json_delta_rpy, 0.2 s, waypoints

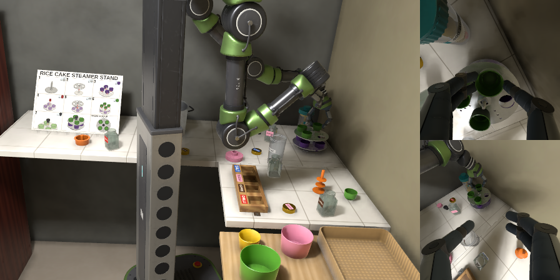R 471 -116 1245, 65 39 -65, 51 -86 0, 54, tips 0 -36 145, 12 36 147, -12 35 146. L 749 138 1016, 5 7 -100, 57 -82 -3, 40, tips 0 29 145, 12 -28 146, -12 -28 146. Base. Camera -481 -1343 1708, 36 84 -41, 93 -37 8

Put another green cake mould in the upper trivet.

{"right": {"position": {"x": 0.0, "y": -0.1, "z": 0.0}, "grip": 0.44, "thumb": {"thumb_x": 0.0, "thumb_y": -0.8, "thumb_z": 0.0}, "index": {"index_x": 0.0, "index_y": 0.5, "index_z": 0.0}, "middle": {"middle_x": 0.0, "middle_y": 0.4, "middle_z": 0.0}}, "left": {"position": {"x": 0.1, "y": -1.0, "z": -6.8}, "rotation": {"roll": 0.1, "pitch": 0.1, "yaw": 0.0}, "grip": 0.20, "thumb": {"thumb_x": 0.0, "thumb_y": -9.8, "thumb_z": -2.5}, "index": {"index_x": 0.0, "index_y": 7.7, "index_z": -1.8}, "middle": {"middle_x": 0.0, "middle_y": 9.4, "middle_z": -2.0}}}
